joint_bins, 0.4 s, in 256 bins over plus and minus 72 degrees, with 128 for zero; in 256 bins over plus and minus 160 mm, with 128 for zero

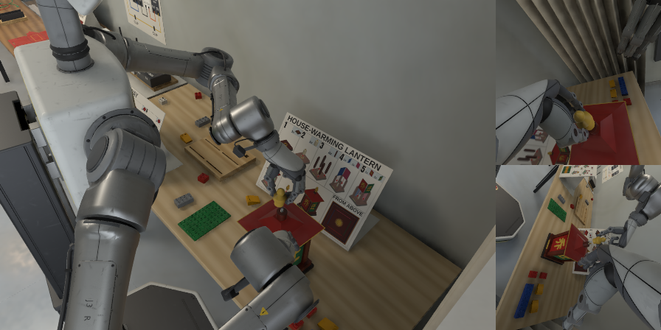R joints -46 53 43 136 -93 66 104, 289 -432 333, 42 -31 -85, 37 92 -15, 104, tips 9 -10 133, 25 112 135, 7 113 135, -11 113 131. L joints 71 12 -79 118 38 -78 68, 420 -220 311, -5 0 -100, -61 80 3, 22, tips 14 -25 134, 26 -67 136, 6 -58 133, -11 -47 60. Torso joints 863. Base. Camera -26 -752 1031, 40 63 -67, 85 -53 1

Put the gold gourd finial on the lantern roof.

128 128 128 128 128 128 128 255 128 128 128 128 128 128 128 128 128 128 128 128 127 127 125 126 122 129 127 16 127 128 128 128 128 128 129 128 127 128 128 128 128 128 128 128
